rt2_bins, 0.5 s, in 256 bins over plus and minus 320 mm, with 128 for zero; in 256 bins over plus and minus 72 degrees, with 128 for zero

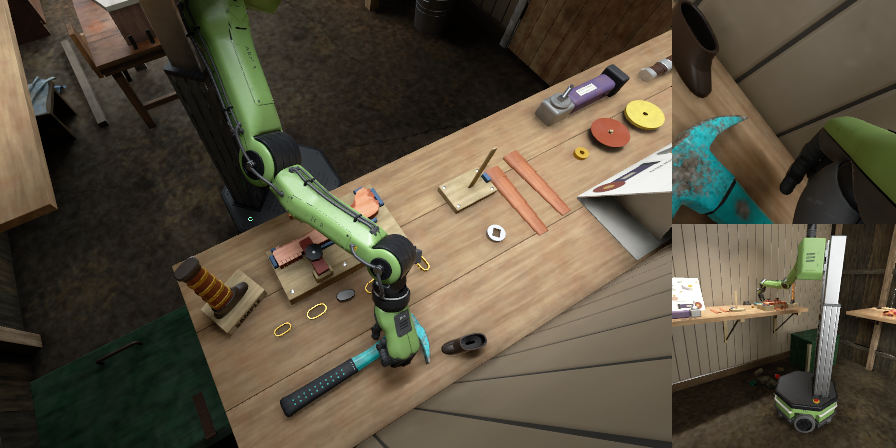R 528 -627 871, -25 -26 -93, 72 -70 0, 24, tips 15 20 124, 16 74 125, 6 43 73, -10 41 65. Base. Camera 466 -736 1623, -12 41 -90, 96 27 -1

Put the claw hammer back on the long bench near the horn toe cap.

0 128 129 116 130 126 128 179 128 126 128 128 129 128 128 128 128 128 128 128 128 128 128
